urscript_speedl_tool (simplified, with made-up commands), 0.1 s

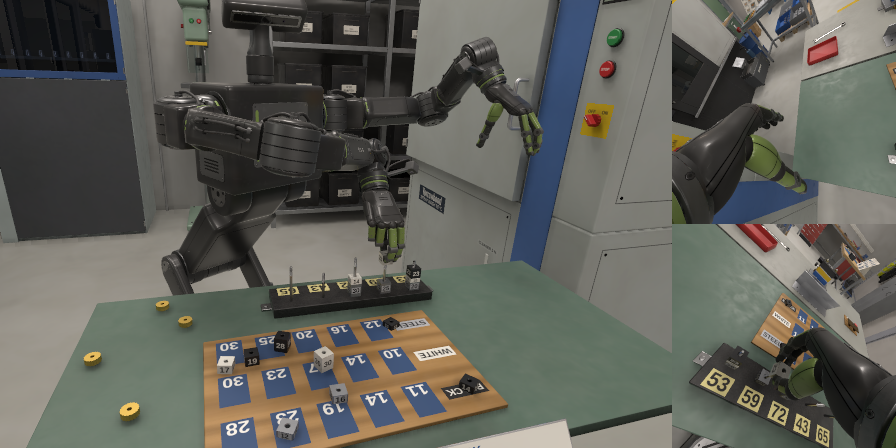R 124 366 826, 0 100 0, 29 0 -96, 19, tips 15 29 124, 24 63 125, 6 63 125, -10 43 56, -22 42 51. L 392 144 949, 0 100 0, -72 0 70, 96, tips 15 12 123, 21 -106 124, 4 -106 125, -13 -107 122, -28 -104 102. Base. Camera 480, 1 34 94, 100 -3 0

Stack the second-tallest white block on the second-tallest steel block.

right: speedl(in_tool([0.000, -0.004, 0.100, 0.00, 0.00, 0.00]), a=5)
right: rq_move(245)
right: set_thumb([0.000, 0.000, 0.000])
right: set_index([0.000, 0.000, 0.000])
right: set_middle([0.000, 0.000, 0.000])
right: set_ring([0.000, 0.000, 0.000])
right: set_little([0.000, 0.000, 0.000])
left: speedl(in_tool([0.000, 0.000, 0.000, 0.00, 0.00, 0.00]), a=5)
left: rq_move(0)
left: set_thumb([0.000, 0.000, 0.000])
left: set_index([0.000, 0.000, 0.000])
left: set_middle([0.000, 0.000, 0.000])
left: set_ring([0.000, 0.000, 0.000])
left: set_little([0.000, 0.000, 0.000])
set_base([0.000, 0.000, 0.00])
